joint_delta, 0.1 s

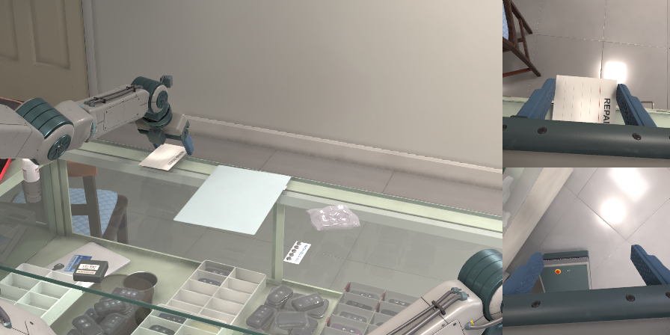R joints 48 0 68 0 -116 0, 725 -239 1031, 0 0 -100, 0 -100 0, 110. L joints 51 44 24 21 -50 8, 670 840 962, 39 40 -83, 72 -70 0, 75. Torso joints 863. Camera 120 -890 1814, 36 82 -45, 92 -39 1

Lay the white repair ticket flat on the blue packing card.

L491507537503471510497
